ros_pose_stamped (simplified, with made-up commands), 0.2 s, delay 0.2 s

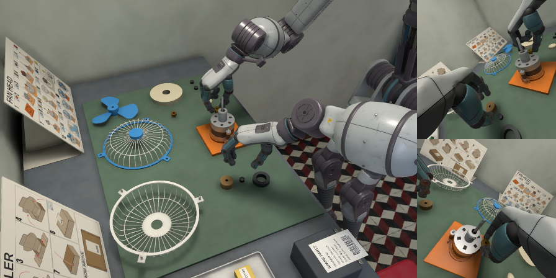R 552 -171 109, 0 2 -100, 100 -8 0, 4, tips 20 41 152, 24 76 154, 9 54 88. L 581 84 103, 17 -12 -98, -82 53 -21, 44, tips 21 -26 153, 34 -90 154, 9 -90 154. Base. Camera 943 701 844, -28 -68 -68, -92 40 -2
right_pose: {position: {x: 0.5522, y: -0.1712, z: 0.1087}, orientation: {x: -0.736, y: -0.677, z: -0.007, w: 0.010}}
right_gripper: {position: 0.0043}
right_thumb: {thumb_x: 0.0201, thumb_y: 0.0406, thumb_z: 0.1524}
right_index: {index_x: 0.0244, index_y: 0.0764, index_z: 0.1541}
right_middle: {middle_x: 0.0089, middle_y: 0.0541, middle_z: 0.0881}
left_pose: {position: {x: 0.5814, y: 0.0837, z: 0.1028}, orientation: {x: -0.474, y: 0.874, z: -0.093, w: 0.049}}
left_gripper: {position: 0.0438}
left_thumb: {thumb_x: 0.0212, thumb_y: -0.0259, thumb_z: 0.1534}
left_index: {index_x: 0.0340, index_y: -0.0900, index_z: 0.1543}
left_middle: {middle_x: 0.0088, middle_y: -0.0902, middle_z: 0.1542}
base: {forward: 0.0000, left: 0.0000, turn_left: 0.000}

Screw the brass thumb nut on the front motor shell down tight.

right_pose: {position: {x: 0.5519, y: -0.1713, z: 0.1098}, orientation: {x: -0.829, y: -0.560, z: -0.004, w: 0.002}}
right_gripper: {position: 0.0000}
right_thumb: {thumb_x: 0.0241, thumb_y: 0.0646, thumb_z: 0.1444}
right_index: {index_x: 0.0272, index_y: 0.0537, index_z: 0.1462}
right_middle: {middle_x: 0.0089, middle_y: 0.0542, middle_z: 0.0817}
left_pose: {position: {x: 0.5818, y: 0.0840, z: 0.1029}, orientation: {x: -0.474, y: 0.874, z: -0.092, w: 0.048}}
left_gripper: {position: 0.0437}
left_thumb: {thumb_x: 0.0211, thumb_y: -0.0259, thumb_z: 0.1534}
left_middle: {middle_x: 0.0088, middle_y: -0.0901, middle_z: 0.1542}
